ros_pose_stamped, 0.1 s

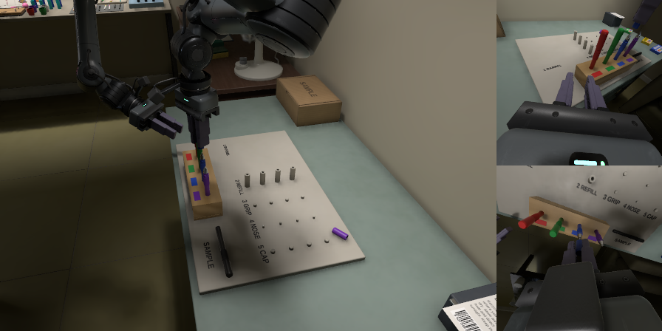R 211 -16 962, 0 0 -100, 53 -85 0, 14. L 152 175 878, 77 -55 -34, -58 -81 0, 25. Base. Camera 176 -724 1409, 17 78 -60, 98 -20 0
right_pose: {position: {x: 0.2108, y: -0.0162, z: 0.9616}, orientation: {x: 0.961, y: 0.275, z: 0.000, w: 0.002}}
right_gripper: {position: 0.0137}
left_pose: {position: {x: 0.1522, y: 0.1750, z: 0.8782}, orientation: {x: 0.779, y: -0.250, z: 0.548, w: 0.174}}
left_gripper: {position: 0.0247}
base: {forward: 0.0000, left: 0.0000, turn_left: 0.000}

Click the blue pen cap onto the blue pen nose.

right_pose: {position: {x: 0.2114, y: -0.0164, z: 0.9553}, orientation: {x: 0.962, y: 0.275, z: 0.000, w: 0.001}}
right_gripper: {position: 0.0000}
left_pose: {position: {x: 0.1524, y: 0.1742, z: 0.8783}, orientation: {x: 0.779, y: -0.250, z: 0.548, w: 0.175}}
base: {forward: 0.0001, left: -0.0001, turn_left: 0.001}
